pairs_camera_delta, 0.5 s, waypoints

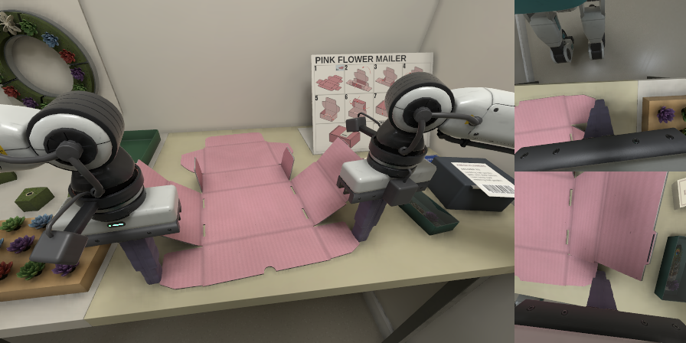R 202 121 422, 3 79 61, 98 -15 15, 0. L -172 169 357, -3 81 59, -98 11 -19, 0. Base. Head -10 37. Camera 363, 0 -80 -60

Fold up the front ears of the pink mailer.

R: position x=-16 y=-27 z=-24 rotation rx=-0.3 ry=-1.1 rz=+0.9 | L: position x=+15 y=-31 z=-19 rotation rx=+0.2 ry=+1.2 rz=-1.0 | base forward=+0 left=+0 turn_left=+0.0 | head pan=+0.1 tilt=+0.0
